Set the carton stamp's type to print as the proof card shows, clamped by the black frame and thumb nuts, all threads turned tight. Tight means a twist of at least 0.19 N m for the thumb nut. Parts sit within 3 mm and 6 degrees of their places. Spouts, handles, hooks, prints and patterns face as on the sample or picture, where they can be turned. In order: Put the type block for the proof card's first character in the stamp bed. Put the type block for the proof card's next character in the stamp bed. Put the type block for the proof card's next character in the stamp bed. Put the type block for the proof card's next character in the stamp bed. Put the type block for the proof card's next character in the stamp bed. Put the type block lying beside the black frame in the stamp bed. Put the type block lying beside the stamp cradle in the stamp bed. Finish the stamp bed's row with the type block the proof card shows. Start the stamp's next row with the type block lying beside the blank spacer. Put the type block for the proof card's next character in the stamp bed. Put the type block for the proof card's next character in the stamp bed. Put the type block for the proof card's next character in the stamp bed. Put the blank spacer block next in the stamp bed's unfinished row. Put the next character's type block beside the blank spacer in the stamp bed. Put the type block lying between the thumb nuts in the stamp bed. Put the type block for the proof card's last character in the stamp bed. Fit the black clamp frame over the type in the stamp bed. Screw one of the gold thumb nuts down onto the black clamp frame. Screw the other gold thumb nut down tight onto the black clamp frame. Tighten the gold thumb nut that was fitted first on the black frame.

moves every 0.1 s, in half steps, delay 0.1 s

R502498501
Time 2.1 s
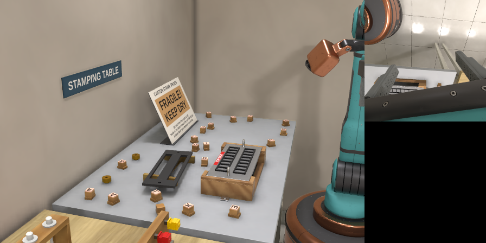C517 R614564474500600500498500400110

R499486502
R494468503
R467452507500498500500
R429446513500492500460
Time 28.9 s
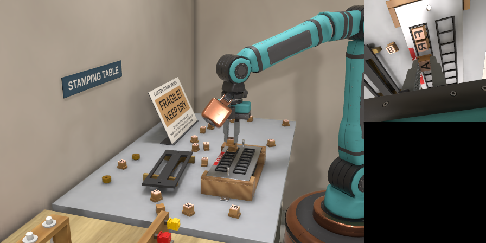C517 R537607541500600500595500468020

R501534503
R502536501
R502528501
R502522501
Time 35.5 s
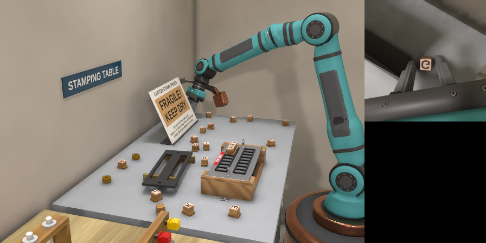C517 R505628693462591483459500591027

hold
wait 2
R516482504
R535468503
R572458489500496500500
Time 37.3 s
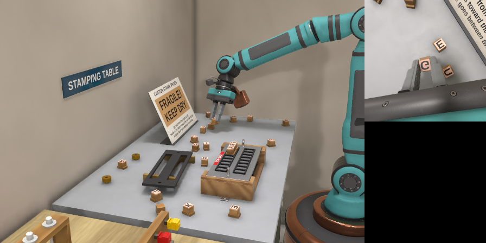C517 R533620636474591467422500562020

R531530378500480500500
R516520413
R506516444
R500512470
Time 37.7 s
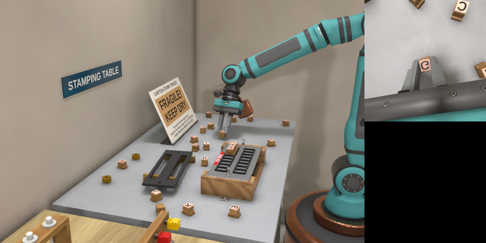C517 R539626615479591464414500551020

R499508486
hold
R502500496500500500520
hold
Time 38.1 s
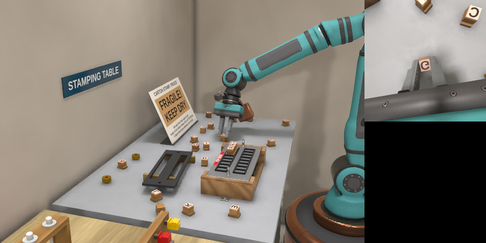C517 R539628611479591464414500551020

hold
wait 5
R502500501
hold
hold
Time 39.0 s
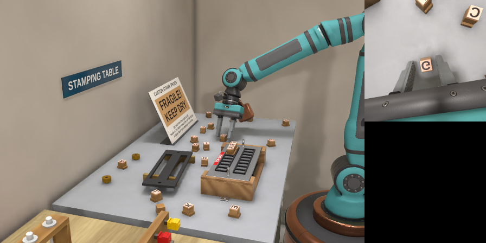C517 R539628611479591464414500550040

hold
R502478501500498500500
R503460499502490501500
R505450498509460496500
R509454500519426494497
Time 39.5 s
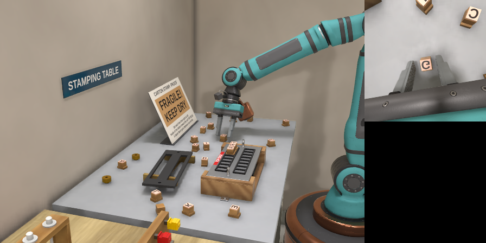C517 R539626611479591464413500549040

R510462503526400494500
R510466503530390496500
R509468505531388501500
R504470505531388506500
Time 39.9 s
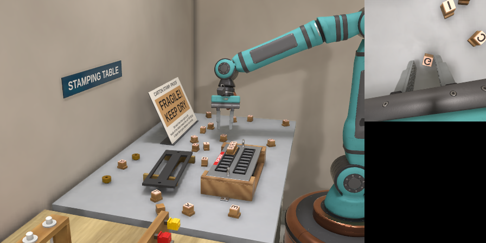C517 R540619612498595470400499504037

R501472503529392509500
R496480500527396513500
R495494497523402517500
R494510499518410517500
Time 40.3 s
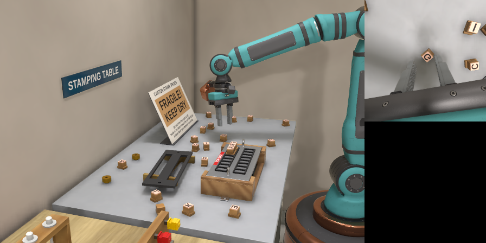C517 R540615612507599489417500444037

R497522501513434514500
R498526499506460510500
R500518500503482506500
hold
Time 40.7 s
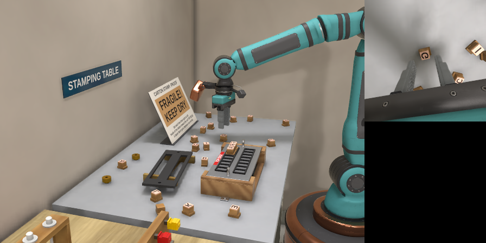C517 R539618612501600500447500415037

hold
hold
R502516501500502500500
R504534502500504500500
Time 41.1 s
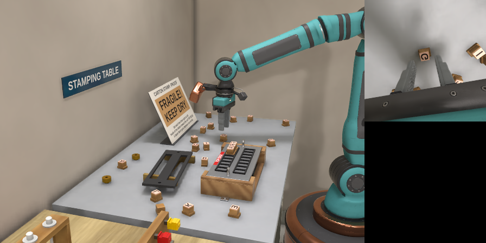C517 R539619612500600500450500413037

R504550502500506500500
R504552502
R502540501
R503524499
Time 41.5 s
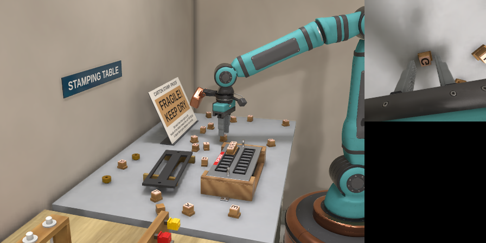C517 R540626612500600500448500415037

hold
R503504499
hold
R502498501500500500477
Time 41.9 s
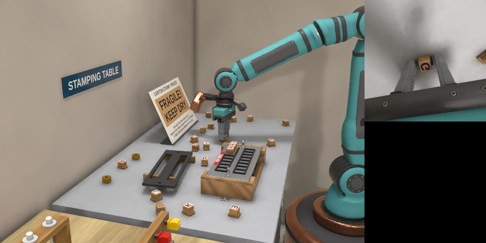C517 R540629612500600500447500415037

hold
hold
hold
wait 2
R501476494
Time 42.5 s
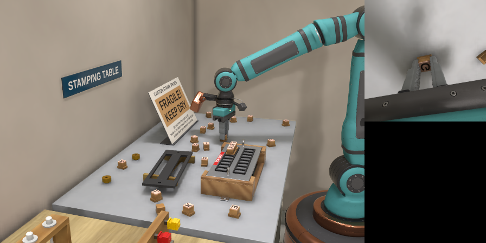C517 R540629613500600500447500415020

R500452484500496500500
R498420453500474500500
R497400418500446500500
R495394381500414500500
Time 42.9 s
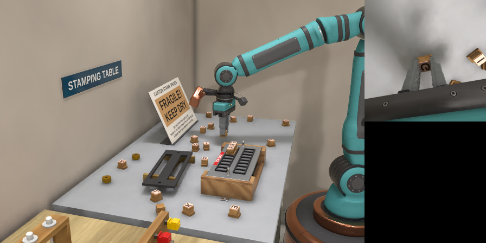C517 R539621609500600500454500411020

R493404355498392499500
R491422338498378499500
R491440329498372499500
R490458323497370501500
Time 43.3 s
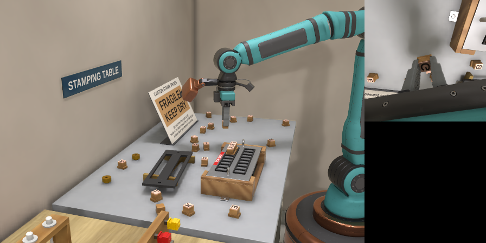C517 R538606586500600501512501401020

R492474320496370500500
R492486324496372498500
R492496331498382499500
R492506352498406499500
